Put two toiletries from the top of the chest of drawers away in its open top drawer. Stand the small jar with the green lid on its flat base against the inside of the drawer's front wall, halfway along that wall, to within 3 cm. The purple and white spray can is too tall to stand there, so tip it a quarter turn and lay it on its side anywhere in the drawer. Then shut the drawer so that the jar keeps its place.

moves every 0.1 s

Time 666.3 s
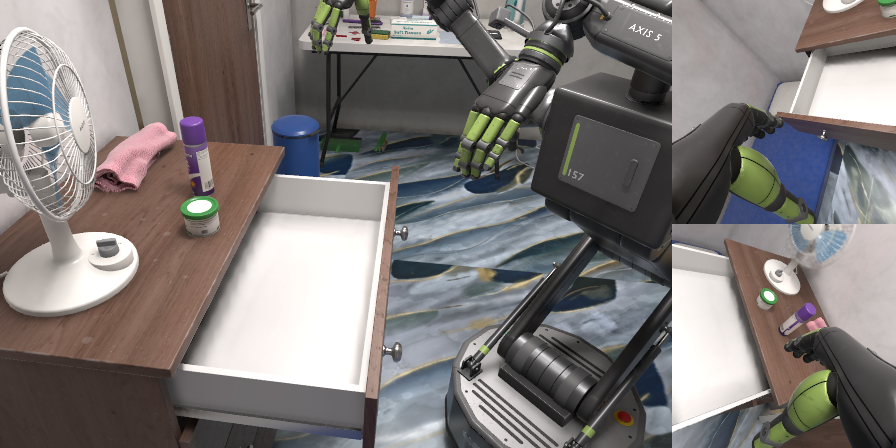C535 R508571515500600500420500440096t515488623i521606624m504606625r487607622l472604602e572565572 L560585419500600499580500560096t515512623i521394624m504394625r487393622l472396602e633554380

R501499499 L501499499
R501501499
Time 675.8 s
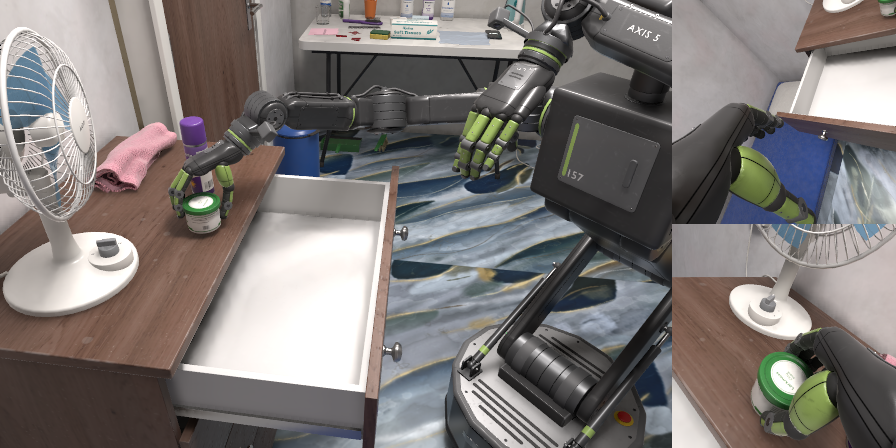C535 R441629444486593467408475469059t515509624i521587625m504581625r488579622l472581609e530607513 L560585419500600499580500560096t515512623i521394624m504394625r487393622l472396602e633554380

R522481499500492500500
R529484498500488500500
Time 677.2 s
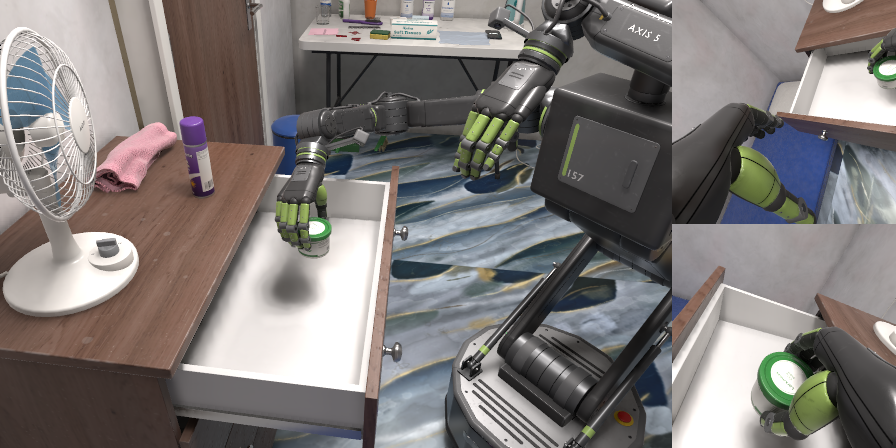C535 R495644442515593467461475411059t515509624i521587625m504581625r488579622l472581609e537621540 L560585419500600499580500560096t515512623i521394624m504394625r487393622l472396602e633554380

R532536497500486500500e506512506
R528535498500489500500
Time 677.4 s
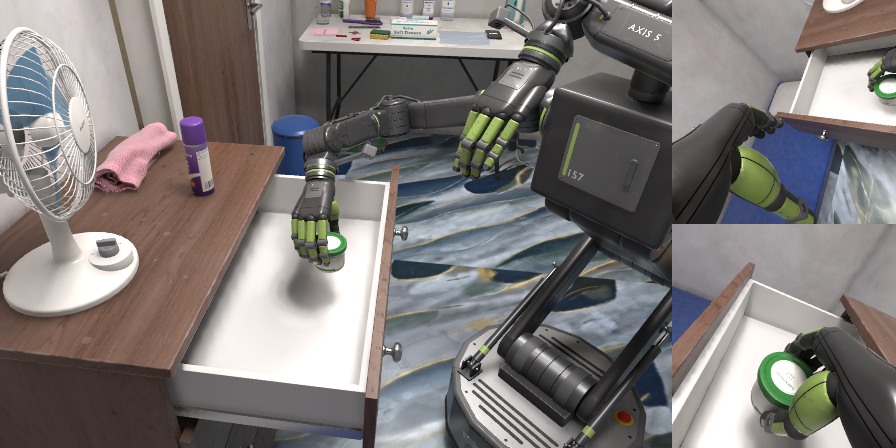C535 R502652441518593469471475408059t515509624i521587625m504581625r488579622l472581609e538624542 L560585419500600499580500560096t515512623i521394624m504394625r487393622l472396602e633554380

R524535498501492499500
R518531498501495499500
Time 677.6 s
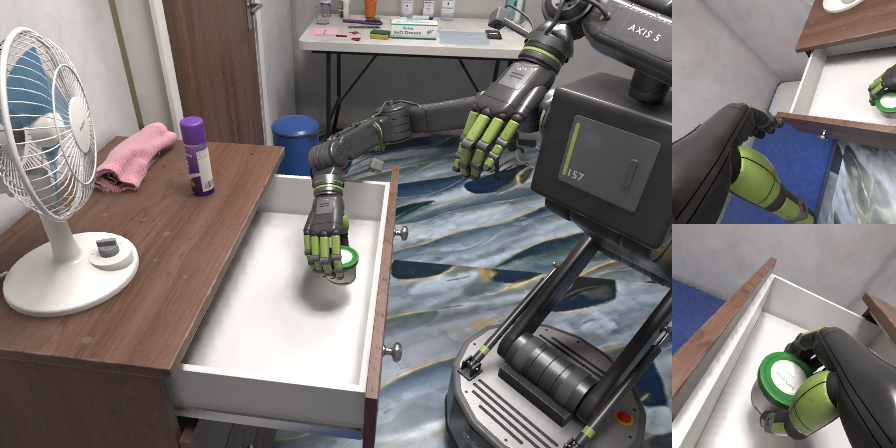C535 R507660441520593471477475406059t515509624i521587625m504581625r488579622l472581609e540627542 L560585419500600499580500560096t515512623i521394624m504394625r487393622l472396602e633554380

R513525498500497500500
R509518499
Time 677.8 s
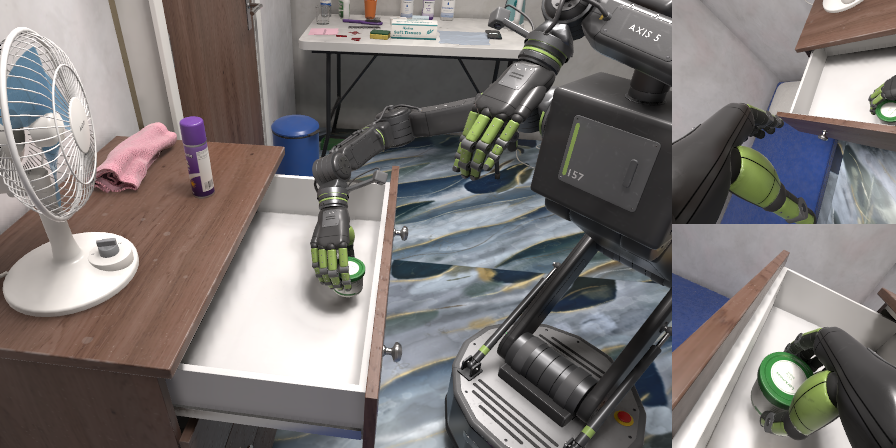C535 R510666441521593471479476405059t515509624i521587625m504581625r488579622l472581609e541630543 L560585419500600499580500560096t515512623i521394624m504394625r487393622l472396602e633554380

R505511500
R503505500
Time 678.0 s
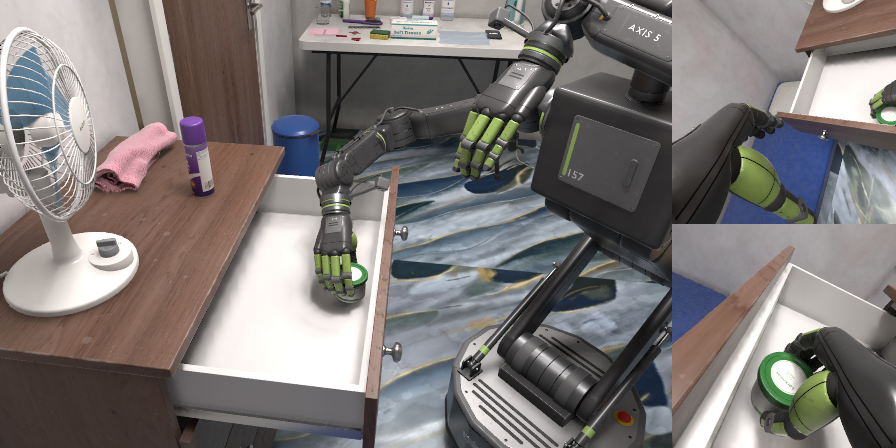C535 R511669441521593471479475405059t515509624i521587625m504581625r488579622l472581609e541631543 L560585419500600499580500560096t515512623i521394624m504394625r487393622l472396602e633554380

R501501500
Ri498491500m501491498
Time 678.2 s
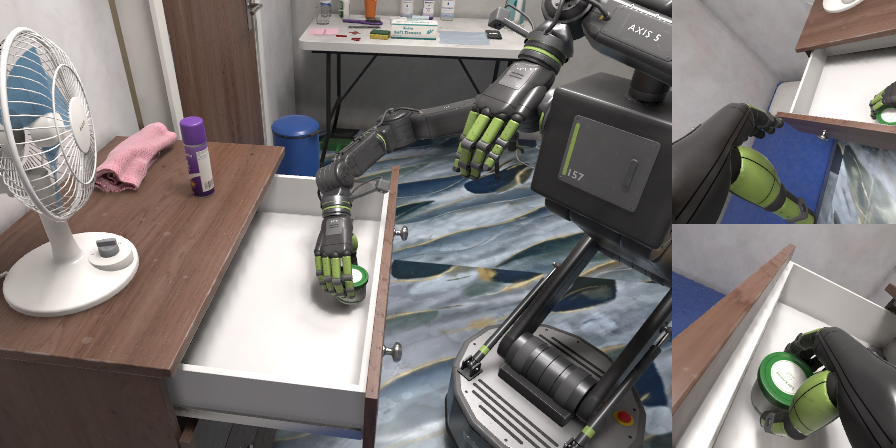C535 R511670441521593471479475405059t515509624i521587625m504581625r488579622l472581609e541631543 L560585419500600499580500560096t515512623i521394624m504394625r487393622l472396602e633554380

hold
hold
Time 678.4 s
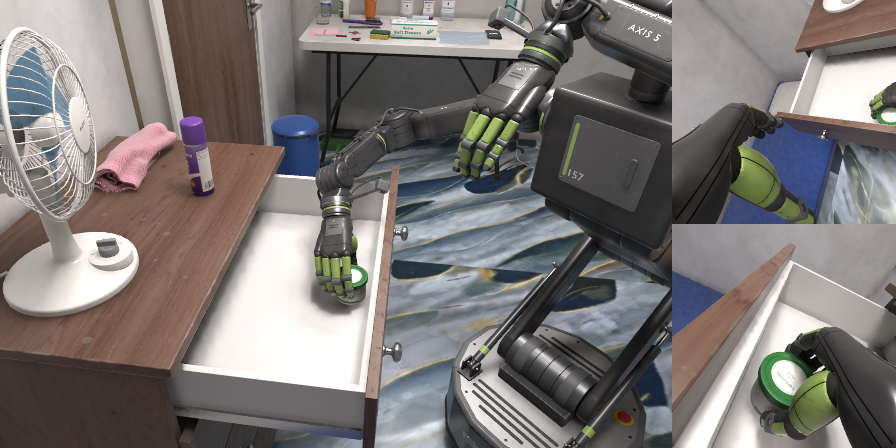C535 R511670441521593471479475405059t515509624i520587625m504581625r488579622l472581609e541631543 L560585419500600499580500560096t515512623i521394624m504394625r487393622l472396602e633554380

R502498499
R505498499
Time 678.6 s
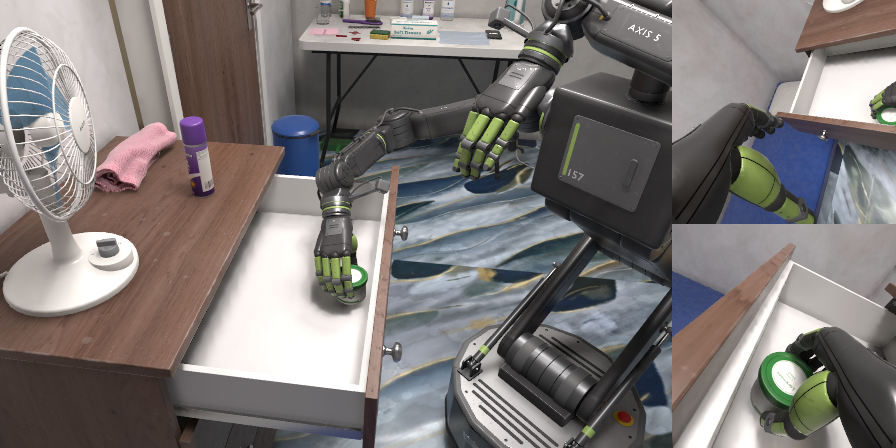C535 R511670441521593471479475405059t515509624i520586625m504581625r488579622l472581609e541631543 L560585419500600499580500560096t515512623i521394624m504394625r487393622l472396602e633554380

R507498499
R507498500
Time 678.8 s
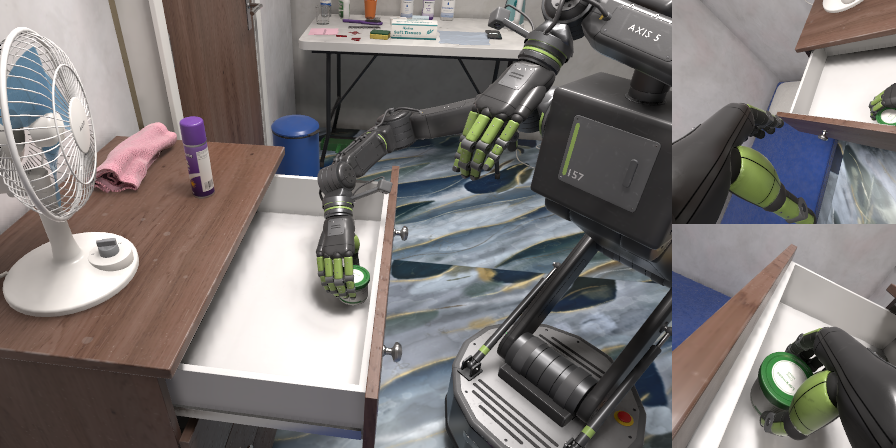C535 R512670440521593471479475405059t515509624i520586625m504581625r488579622l472581609e541631543 L560585419500600499580500560096t515512623i521394624m504394625r487393622l472396602e633554380

R507498499
R506498499
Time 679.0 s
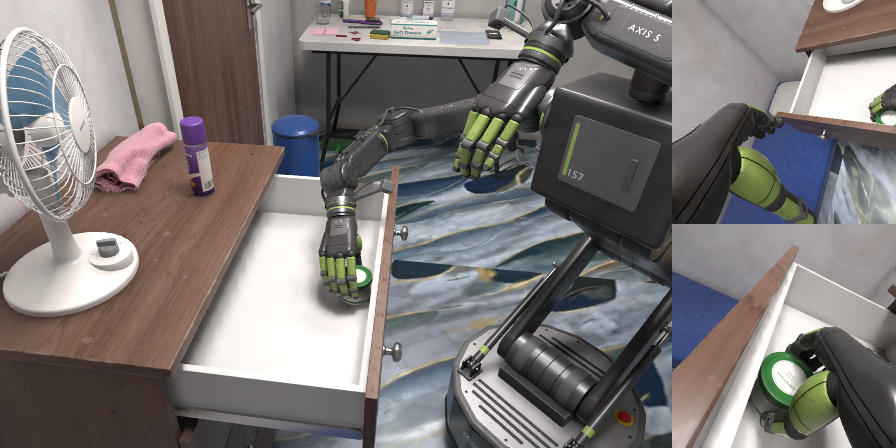C535 R514670440521593471479475405059t515509624i520586625m504581625r488579622l472581609e542631544 L560585419500600499580500560096t515512623i521394624m504394625r487393622l472396602e633554380

R507498499
R507498499
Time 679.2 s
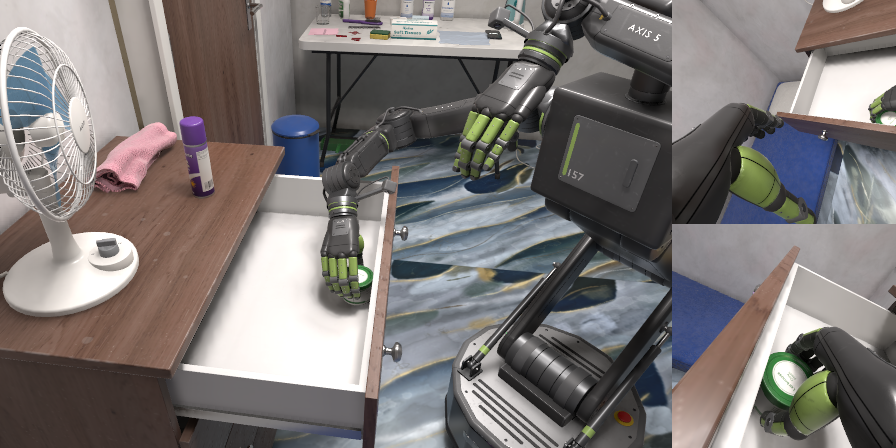C535 R514670440521593471479475405059t515509624i520586625m504581625r488579622l472581609e542631544 L560585419500600499580500560096t515512623i521394624m504394625r487393622l472396602e633554380

R500498500
hold
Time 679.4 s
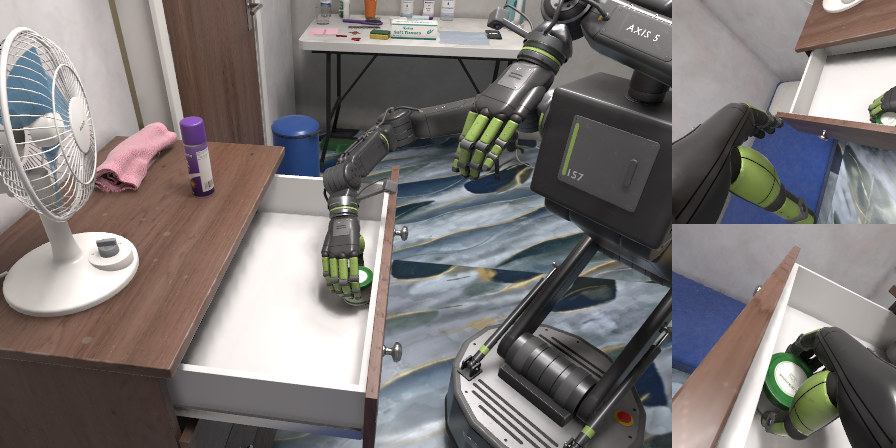C535 R514670440521593471479476405059t515510624i519586625m504582625r488579622l472581609e542631544 L560585419500600499580500560096t515512623i521394624m504394625r487393622l472396602e633554380

hold
hold
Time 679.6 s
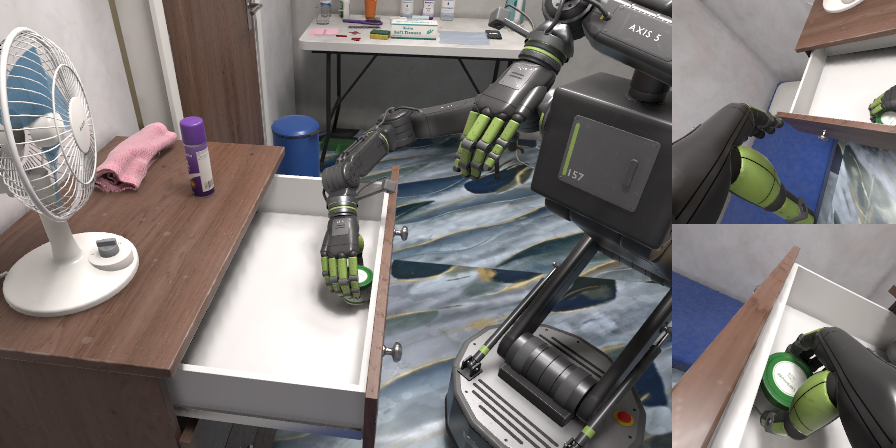C535 R514670440521593471479475405059t515510624i520586625m504581625r488579622l472581609e542631544 L560585419500600499580500560096t515512623i521394624m504394625r487393622l472396602e633554380

hold
hold
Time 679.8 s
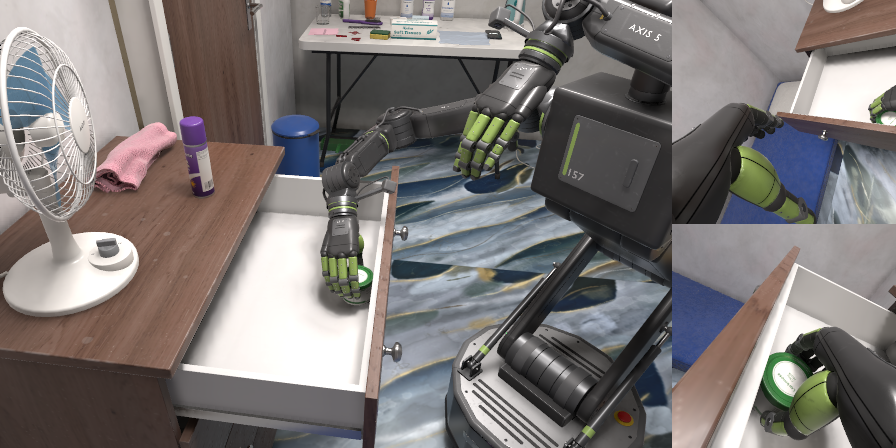C535 R514670440521593471479475405059t515510624i520586625m504581625r488579622l472581609e542631544 L560585419500600499580500560096t515512623i521394624m504394625r487393622l472396602e633554380

R501499500
R501502500
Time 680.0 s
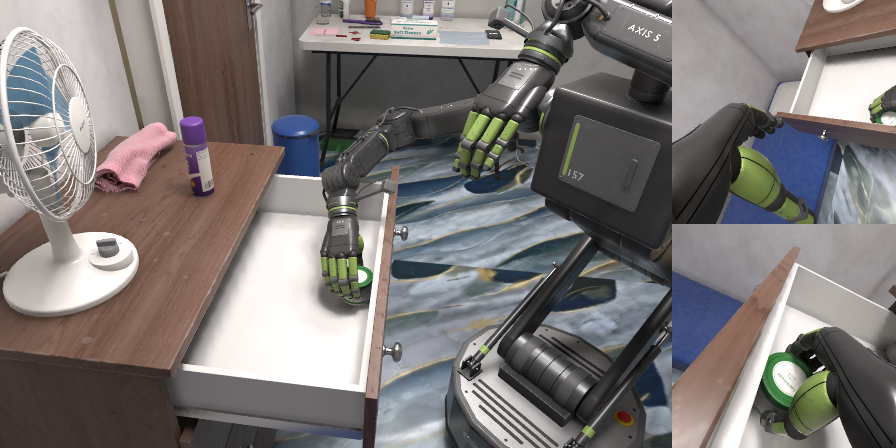C535 R514670440521593471479475405059t515510624i520586625m504581625r488579622l472581609e542631544 L560585419500600499580500560096t515512623i521394624m504394625r487393622l472396602e633554380

R501504500t500521498i501492501m501490498
R501504500
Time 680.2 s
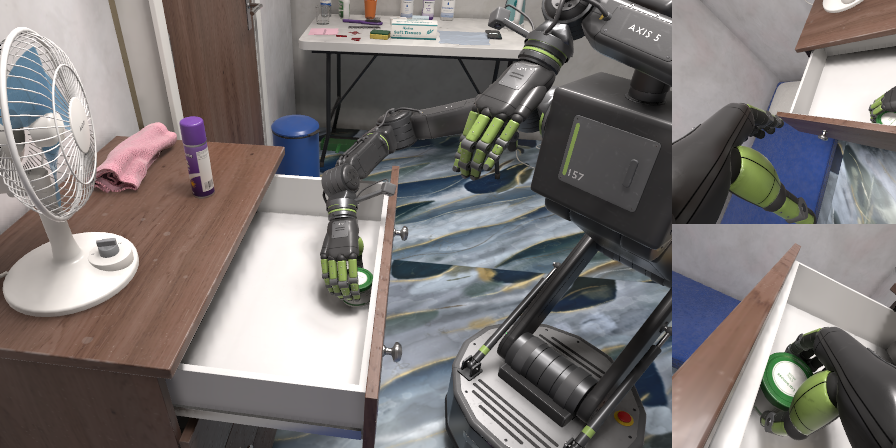C535 R514672440521593471479475405059t515510624i520586625m504581625r488579622l472581609e542632544 L560585419500600499580500560096t515512623i521394624m504394625r487393622l472396602e633554380

R501503500
R501503500
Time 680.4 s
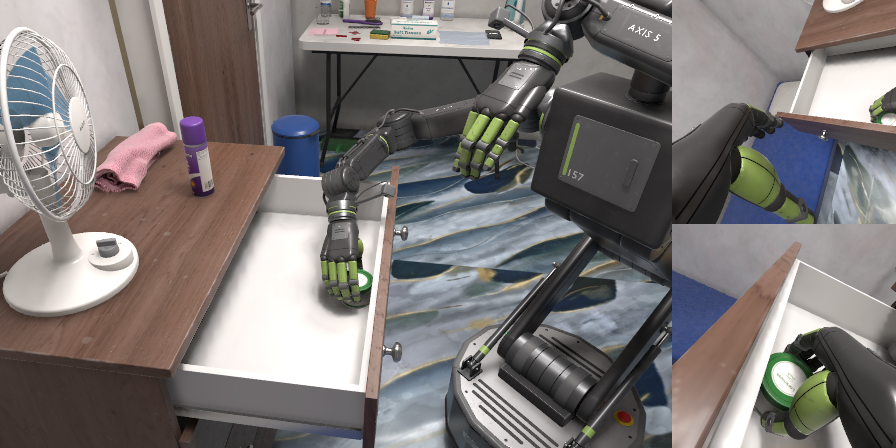C535 R514673440521593471479475405059t514510624i521586626m504581625r488579622l472581609e542632544 L560585419500600499580500560096t515512623i521394624m504394625r487393622l472396602e633554380

R501504500
R501498500
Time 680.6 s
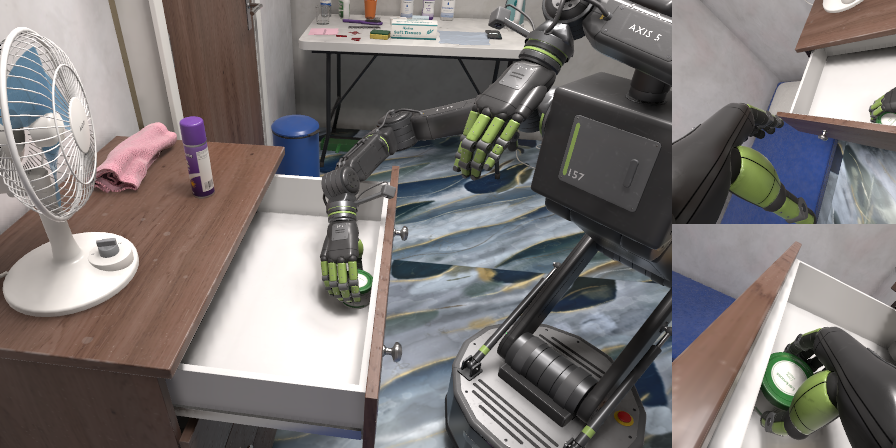C535 R514673440521593471479475405059t515510624i521586626m504581625r488579622l472581609e542632544 L560585419500600499580500560096t515512623i521394624m504394625r487393622l472396602e633554380

hold
hold
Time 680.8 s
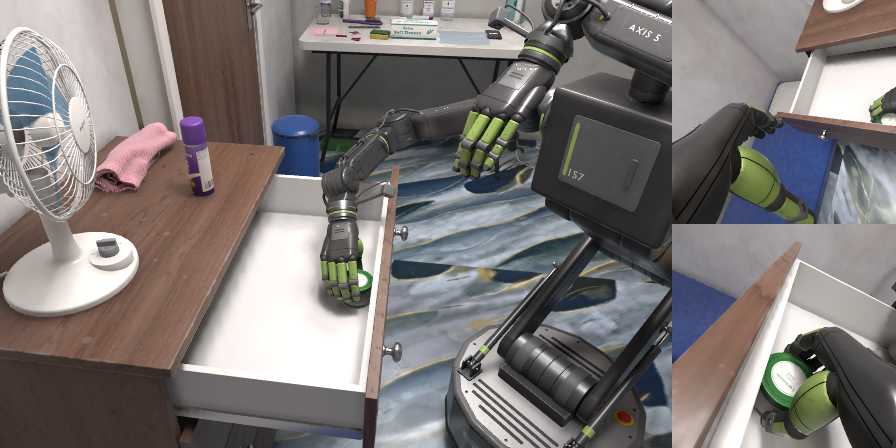C535 R514673440521593471479476405059t514510624i521586626m505581625r488579622l472581609e542632543 L560585419500600499580500560096t515512623i521394624m504394625r487393622l472396602e633554380

hold
hold
Rt502522497
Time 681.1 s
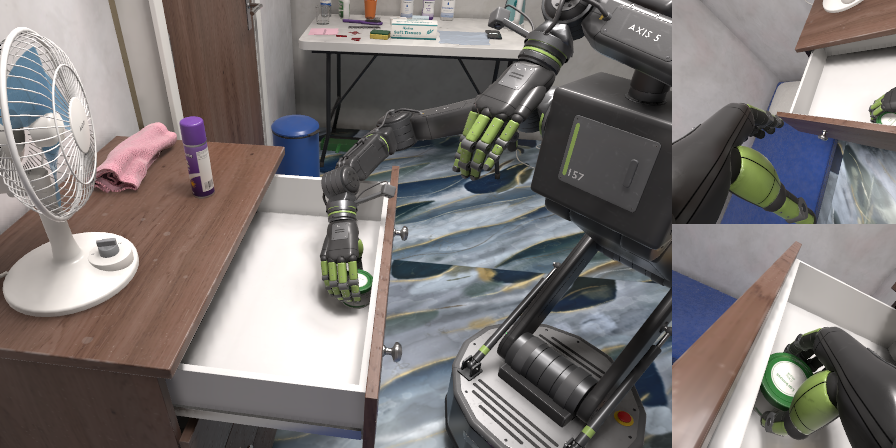C535 R514673440521593471479476405059t514510624i521586626m505581625r488579622l472581609e542632544 L560585419500600499580500560096t515512623i521394624m504394625r487393622l472396602e633554380

R501499500t502518499i499493500m500492499
Rt501507500i500497500m500497500
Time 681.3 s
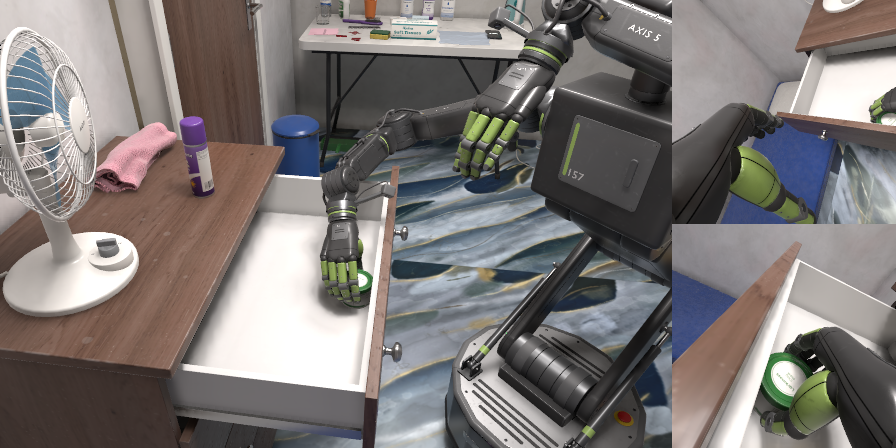C535 R514673440521593471479475405059t515509625i521586626m504581625r488579622l472581609e542632544 L560585419500600499580500560096t515512623i521394624m504394625r487393622l472396602e633554380

Rt500499500i500501500m500501500r500501500l500501500
Rt499497500i500503500m500503500r500503500l500503500
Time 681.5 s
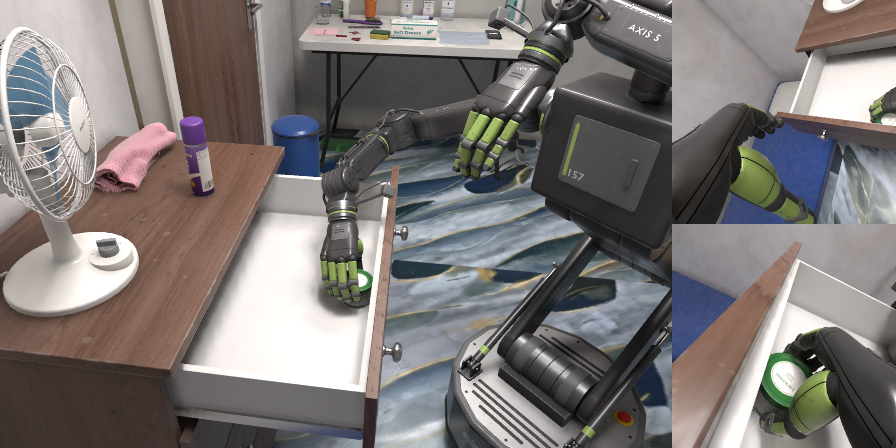C535 R514673440521593471479476405062t515508625i521588626m504582626r488580622l472581609e542632544 L560585419500600499580500560096t515512623i521394624m504394625r487393622l472396602e633554380

Rt499496500i500505501m500505500r500506500l500506500
Rt500490500i500510500m500513500r500514500l500513498
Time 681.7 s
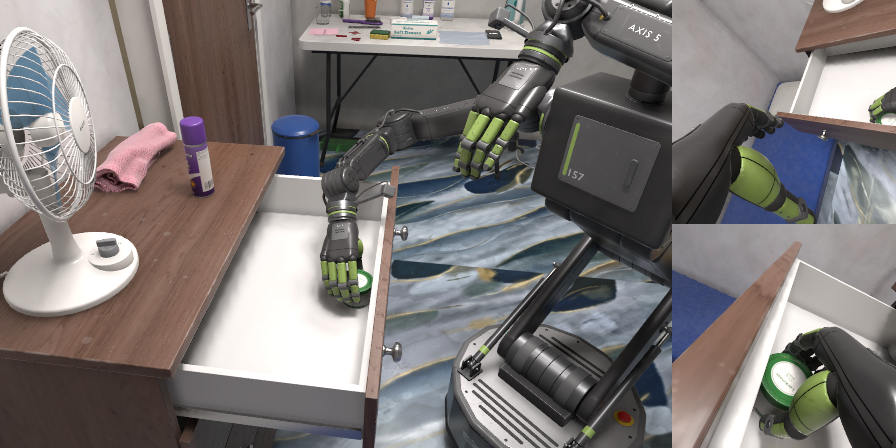C535 R514673440521593471479476405068t514505625i521591626m504585626r488583622l472586609e542632544 L560585419500600499580500560096t515512623i521394624m504394625r487393622l472396602e633554380

Ri500510500m500510500
Rt501495499i500504499
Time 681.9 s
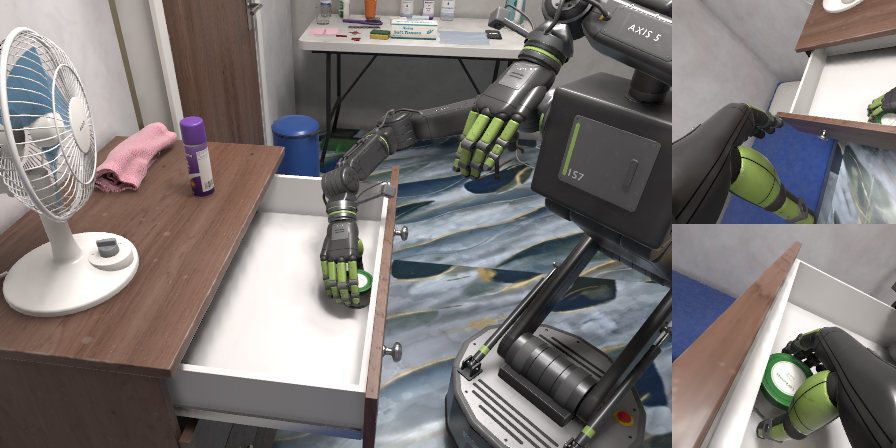C535 R514673440521593471479475405083t515499625i521599626m504594626r488593622l472594607e542632544 L560585419500600499580500560096t515512623i521394624m504394625r487393622l472396602e633554380

Ri500497500l500502499
Rt500501500
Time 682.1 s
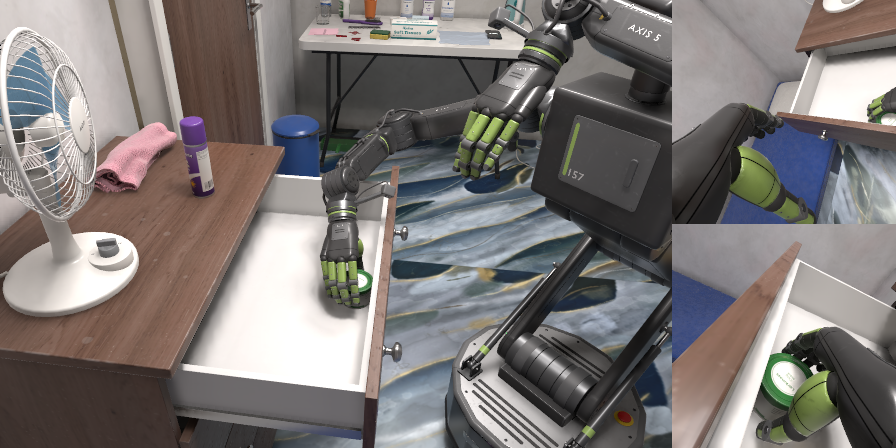C535 R514673440521593471479475405081t515499624i521596626m504594625r488594622l472594607e542632544 L560585419500600499580500560096t515512623i521394624m504394625r487393622l472396602e633554380

Ri500497500
Rl500502499
hold
Rt500495500i500506500m500505500r500506500l500507497
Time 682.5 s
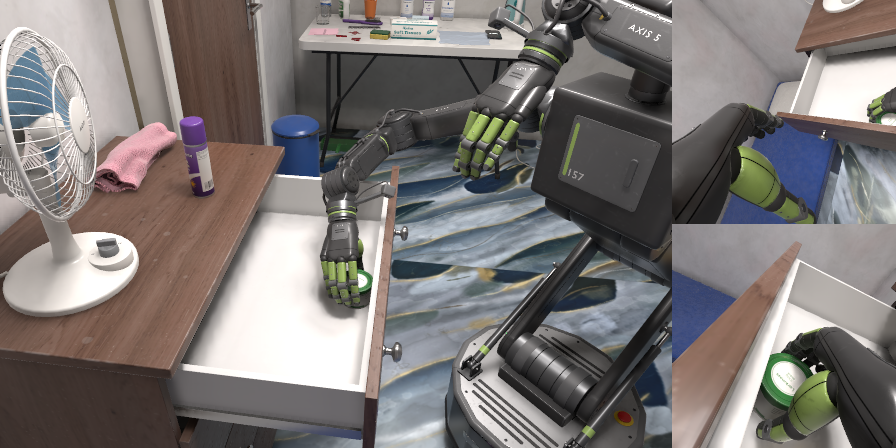C535 R514673440521593471479475405080t515499624i521594626m504594625r488594622l473592608e542632544 L560585419500600499580500560096t515512623i521394624m504394625r487393622l472396602e633554380

R501496500t500494500i500507500m500506500r500507500
R501492500i500505500r500505500
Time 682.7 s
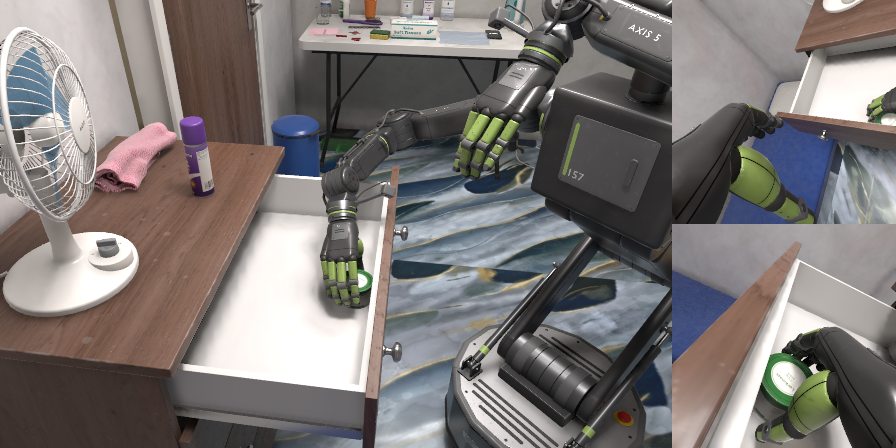C535 R514672440521593471479475405088t515495624i521599626m504598626r488599622l473597606e542632544 L560585419500600499580500560096t515512623i521394624m504394625r487393622l472396602e633554380

R499484500500500501500t500497500i500502500m500503500r500503500l499504498
R498477501500500502500m500502500r500502500
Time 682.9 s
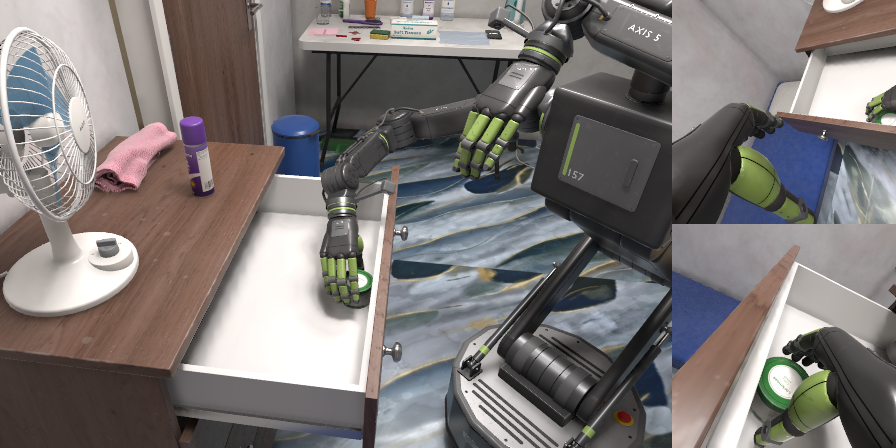C535 R514669440521593471479475405092t515493624i521601626m504600626r488600622l472599605e542631544 L560585419500600499580500560096t515512623i521394624m504394625r487393622l472396602e633554380

R496469503501500504500
R493464505502501506500
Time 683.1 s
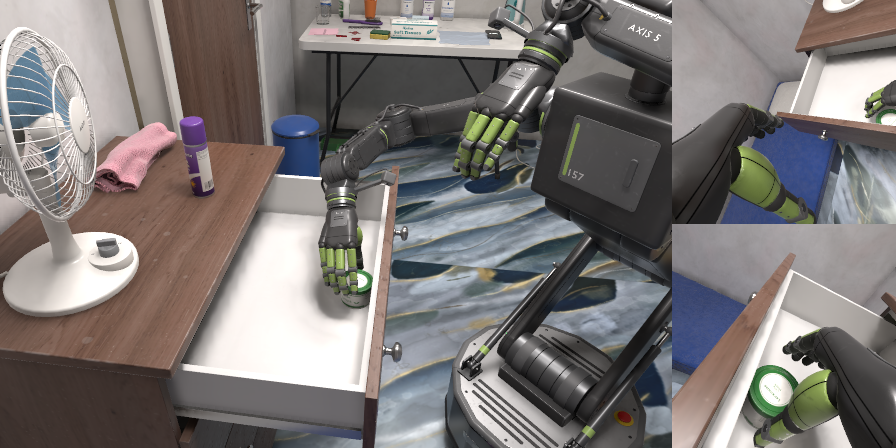C535 R512663441518594472480475405094t515492624i521601626m504601626r488602622l472600605e541629544 L560585419500600499580500560096t515512623i521394624m504394625r487393622l472396602e633554380

R489460507503501510500
R487460509504501513500t500501500i500499500r500499500l500501500
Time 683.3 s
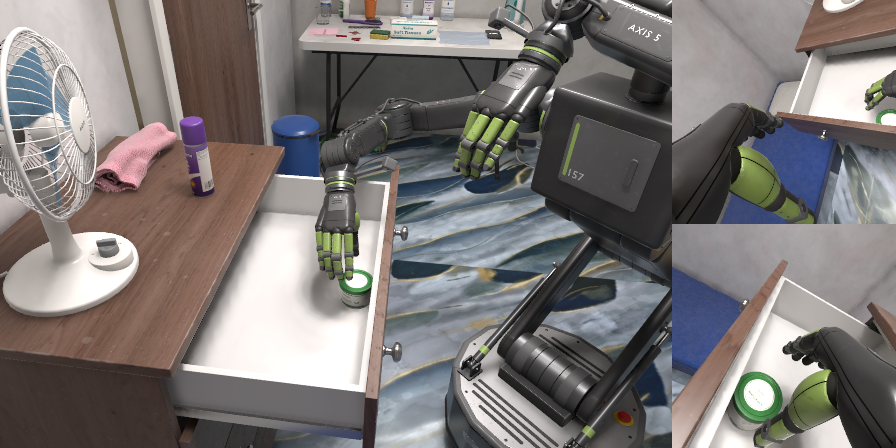C535 R510657442514595473480476405094t515492624i521601626m504601626r488602622l472600605e540625545 L560585419500600499580500560096t515512623i521394624m504394625r487393622l472396602e633554380

R486460511505502515500t500504501i500501500m500499500
R485462513505502516500t500501500i500500499
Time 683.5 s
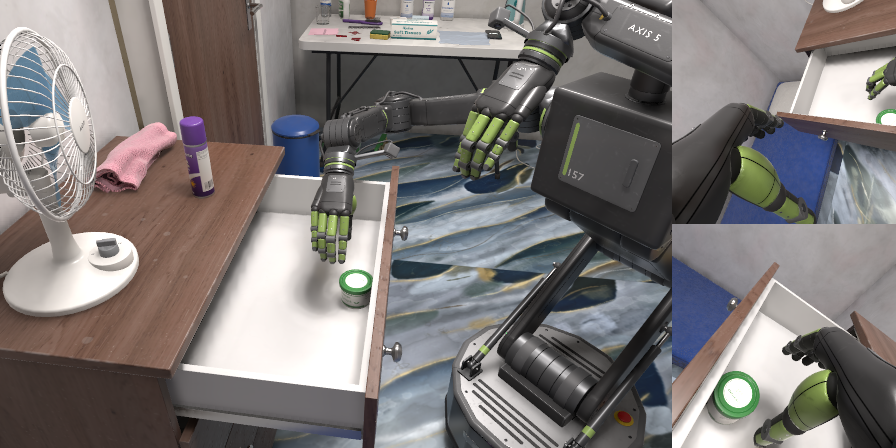C535 R506646445500597477482477404092t515494625i521600626m504601626r488601622l472600605e539621546 L560585419500600499580500560096t515512623i521394624m504394625r487393622l472396602e633554380

R485466513505502517500t500504501i500499500
R484471513506502517500t500500499m500499500r500499500
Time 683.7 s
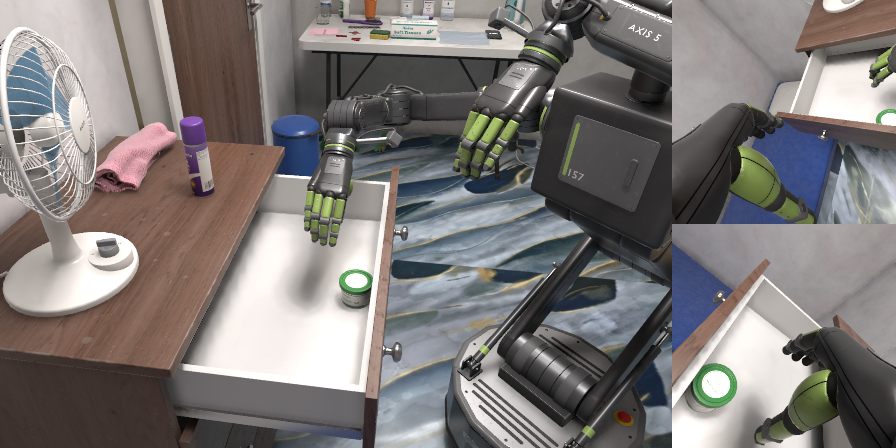C535 R501639448487597481484479404091t515495625i521600625m504600626r488601622l472600604e539618547 L560585419500600499580500560096t515512623i521394624m504394625r487393622l472396602e633554380

R483476513506501517500t500504501i500498501m500499500l500499500
R482480513506501518500t500499500i500499500m500499500r500499500l501500500e501488506
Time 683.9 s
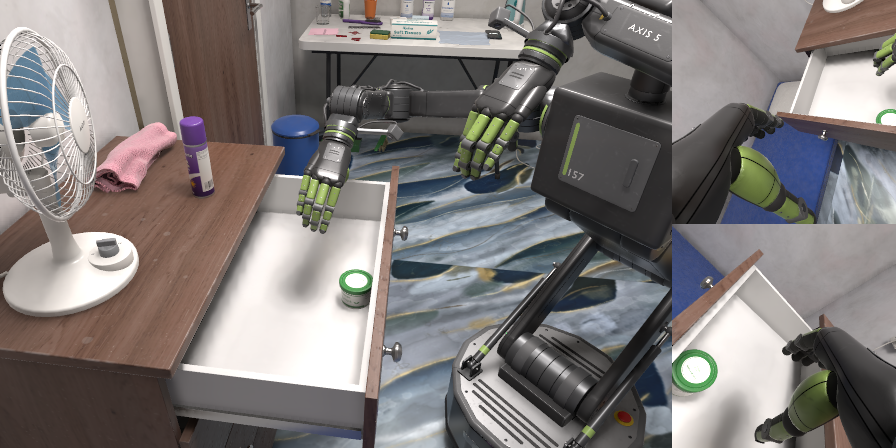C535 R497634451475596485485481403089t515496625i521600626m504600626r488600622l472600605e539615548 L560585419500600499580500560096t515512623i521394624m504394625r487393622l472396602e633554380

R482484514505502518500t500504501i500497500m500499500r500499500l500499501
R482486514505502517500t500499499i500499499m500499500r500499500l500501500
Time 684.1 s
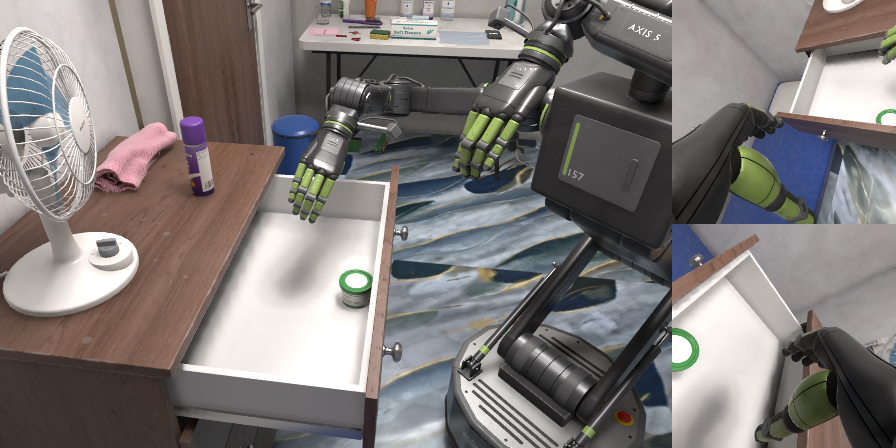C535 R493631453464593488486482403088t515496625i521598626m504600626r488600622l472600604e539613549 L560585419500600499580500560096t515512623i521394624m504394625r487393622l472396602e633554380

R482489514506502517500t500502500i499500500r500499500l500498501
R481489514506502517500t500498499i500501500m500499500r500499500
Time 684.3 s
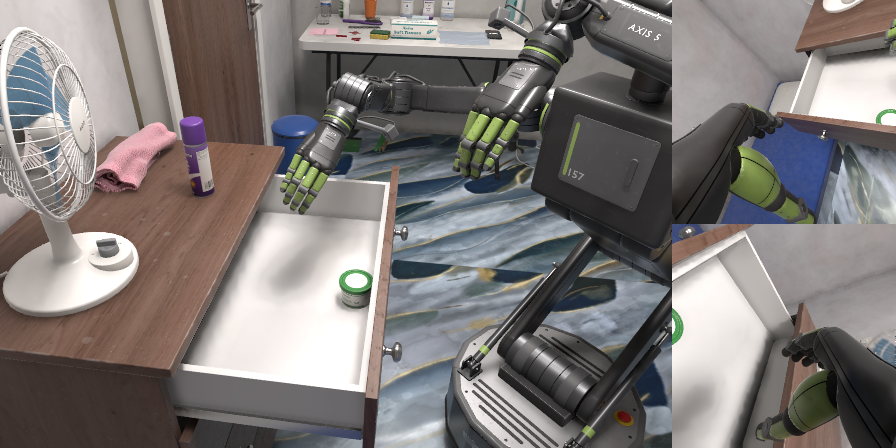C535 R487628458450586494487485402086t515497625i521597626m504599626r488600622l472600605e540612551 L560585419500600499580500560096t515512623i521394624m504394625r487393622l472396602e633554380

R481488514505501517500t500503501i500497501m500498500r500499500
R481488514505501517500t500499500i500499500r500499500
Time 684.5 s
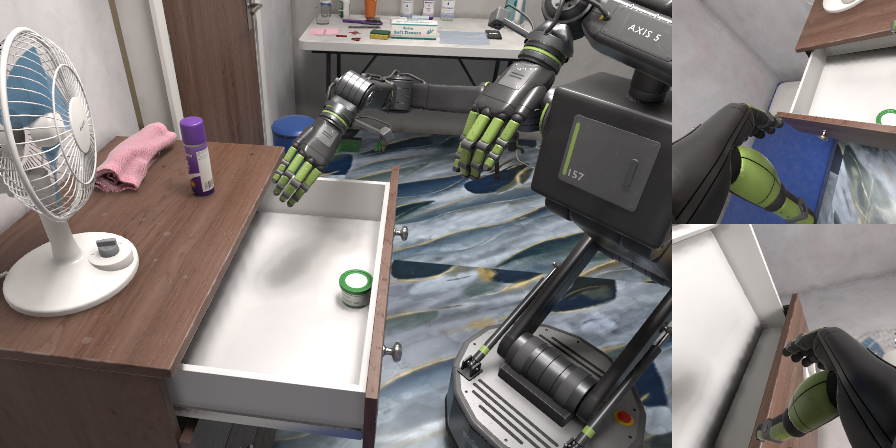C535 R483626460442581497487487402086t515497625i521598626m504599626r488599622l472599605e541611552 L560585419500600499580500560096t515512623i521394624m504394625r487393622l472396602e633554380

R481489515506502518500t500504500i500499500m500499500r500499500
R481489514506502518500t500498499i500501499r500499500l500499500
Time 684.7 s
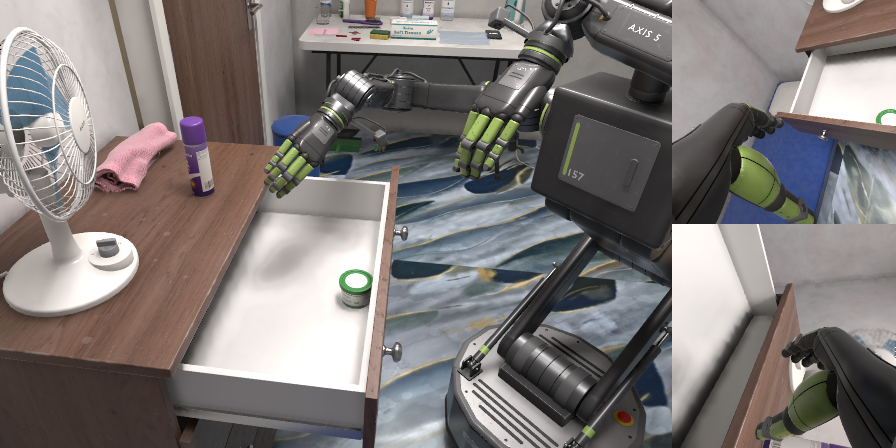C535 R477622464429570501488490401084t515498625i521596626m504597625r488598622l472598605e541611554 L560585419500600499580500560096t515512623i521394624m504394625r487393622l472396602e633554380

R481488514505502517500t500502500i500499500m500499500r500499500
R481488515505501517500t500498500i500500499r500499500
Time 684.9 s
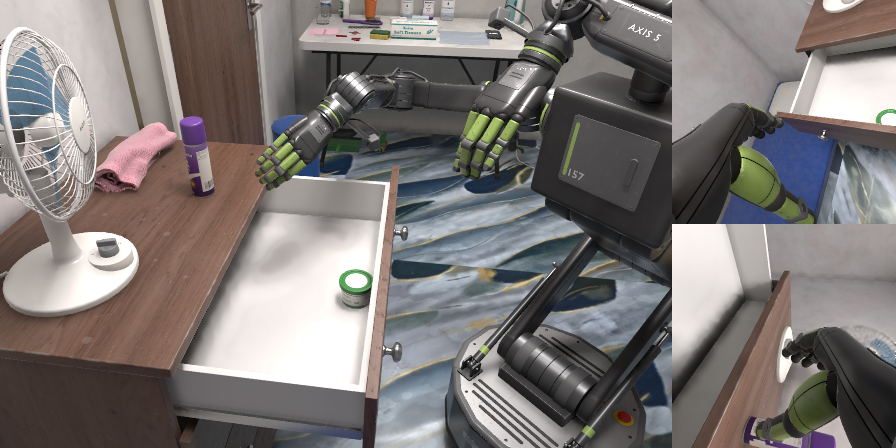C535 R472620468420560505488492401083t515498625i521596626m504597625r488598622l472597606e542611555 L560585419500600499580500560096t515512623i521394624m504394625r487393622l472396602e633554380

R480489514505501517500t500504501i500498501m500498500
R479491514505502517500t500499499i500500499m500499500r500499500l500500501
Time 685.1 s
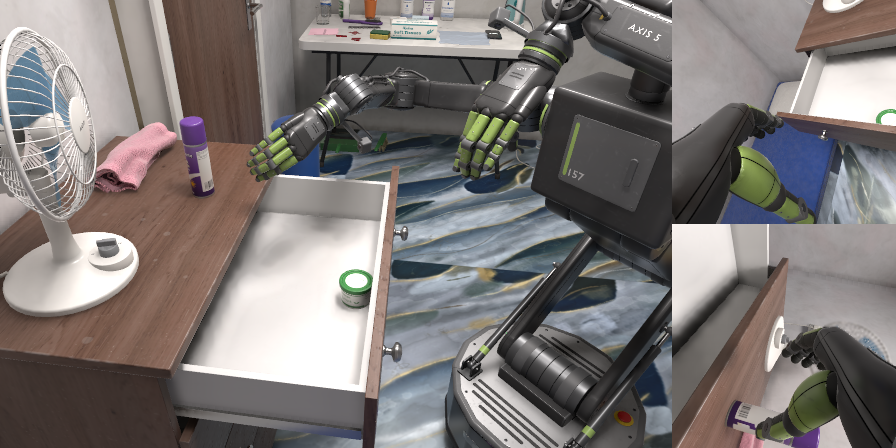C535 R469618470415552507488494401083t515499625i521596625m504597625r488598622l472597605e543611557 L560585419500600499580500560096t515512623i521394624m504394625r487393622l472396602e633554380

R478494512505502517500t500503500i500498500m500499500
R478496510505502517500t500510501i500494501m500497500
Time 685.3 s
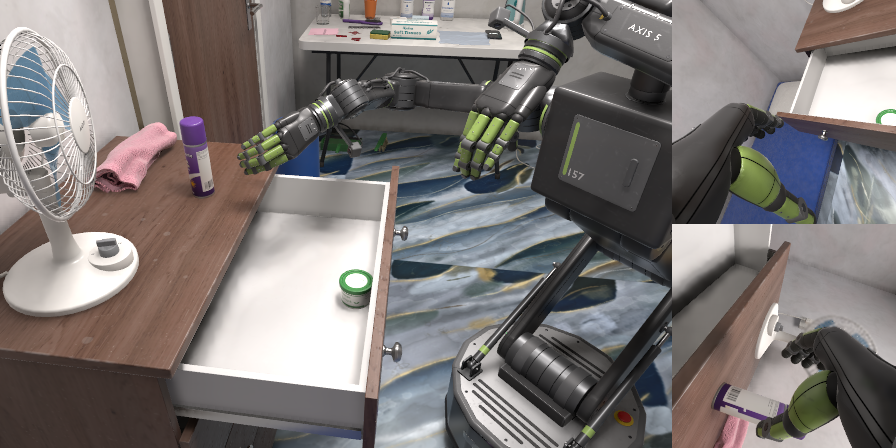C535 R462616474408537511487496401081t515500625i521595625m504596625r488597622l472598606e544612557 L560585419500600499580500560096t515512623i521394624m504394625r487393622l472396602e633554380

R480498507505501515500t500498500i500501500m500501500
R483500504504501512500m500501500
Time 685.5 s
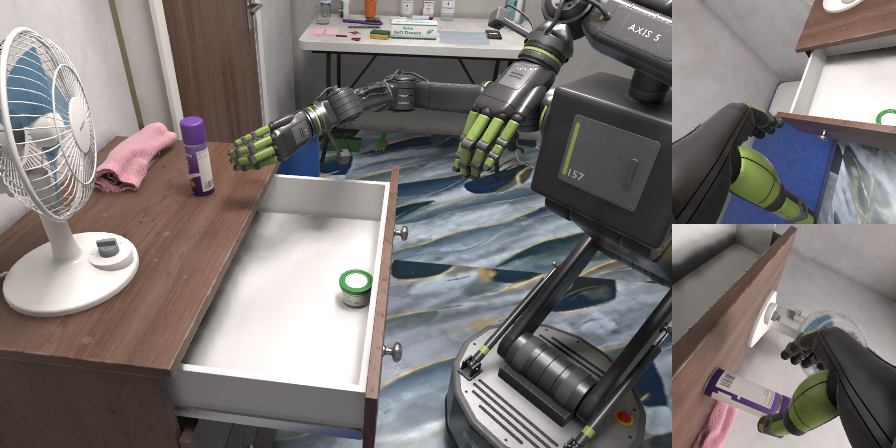C535 R457615476404526513486498401073t515505626i521592626m504594625r488597622l472597606e544613557 L560585419500600499580500560096t515512623i521394624m504394625r487393622l472396602e633554380

R488501502503501508500
R493500501502501505500
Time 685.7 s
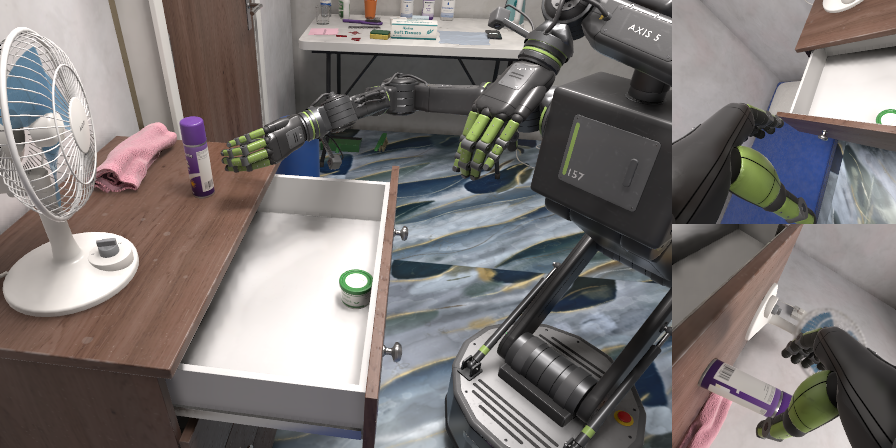C535 R454616476403520514486500401082t515499625i521595625m504596625r488597622l472597606e544614556 L560585419500600499580500560096t515512623i521394624m504394625r487393622l472396602e633554380

hold
hold
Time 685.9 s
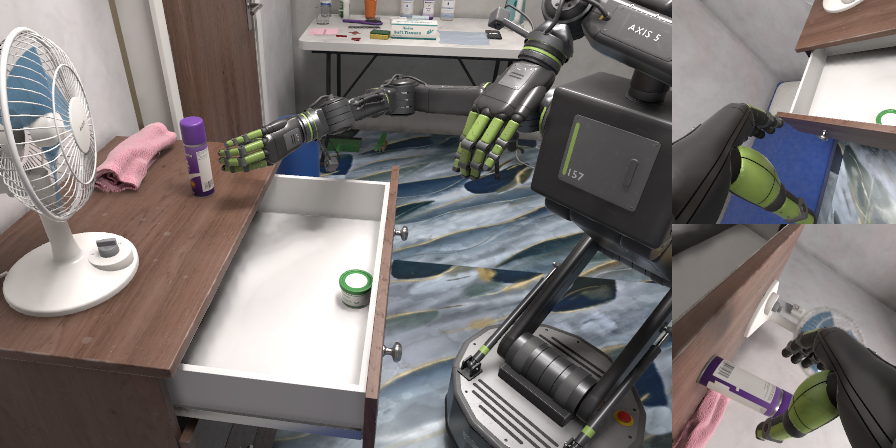C535 R453615476403517515485500401083t515498625i521596625m504596625r488597622l472597606e543615556 L560585419500600499580500560096t515512623i521394624m504394625r487393622l472396602e633554380

R501499500
hold
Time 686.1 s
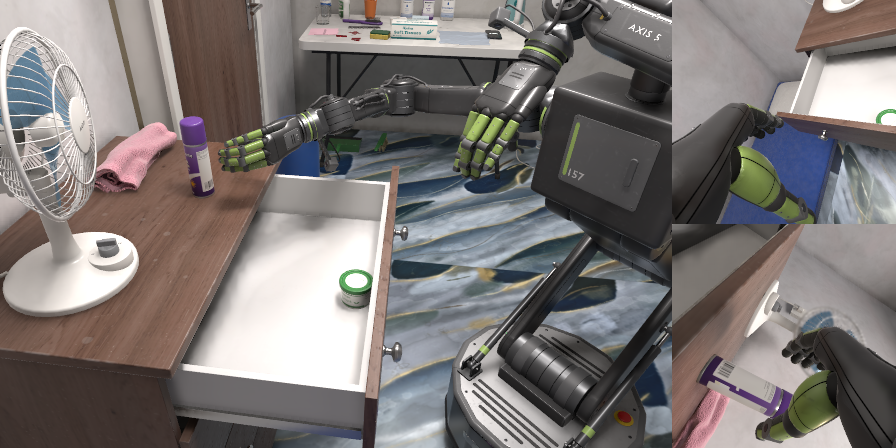C535 R452616476403517515485500401083t515498625i521596625m504596625r488597622l472597606e543615556 L560585419500600499580500560096t515512623i521394624m504394625r487393622l472396602e633554380

Ri500499500m500499500r500499500
R499498500t500504501i500497501
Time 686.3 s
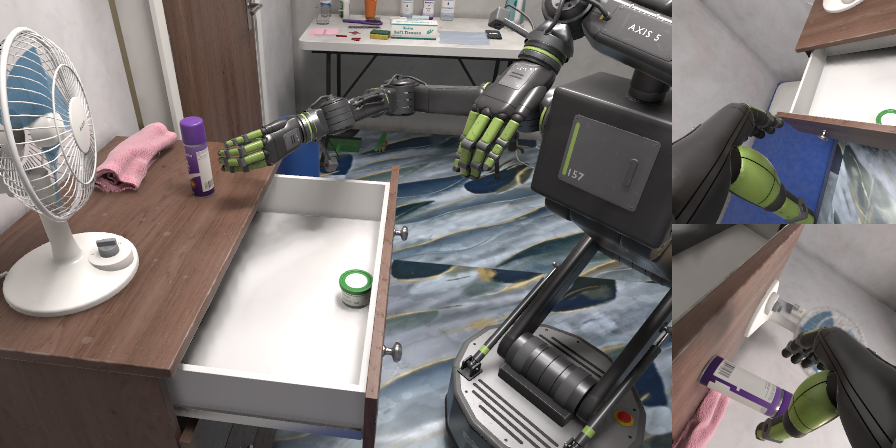C535 R452616476403517515485500401082t515498625i521595625m504596625r488597622l472597606e543615556 L560585419500600499580500560096t515512623i521394624m504394625r487393622l472396602e633554380

R495499500t500501500i500497500m500497500r500497500
R488500500t500504501i500497501m500499500l500498501
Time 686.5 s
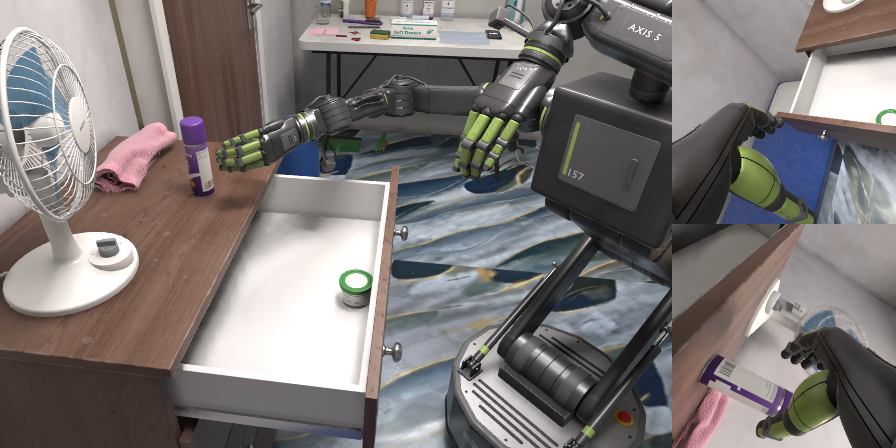C535 R450616476403517515485500401078t515500625i521593626m504594625r488595622l472597606e543615555 L560585419500600499580500560096t515512623i521394624m504394625r487393622l472396602e633554380

R481501501t500499499i500499500m500497500r500497500l500500501
R476501502t500500499i500497500m500496500r500496500l500498501
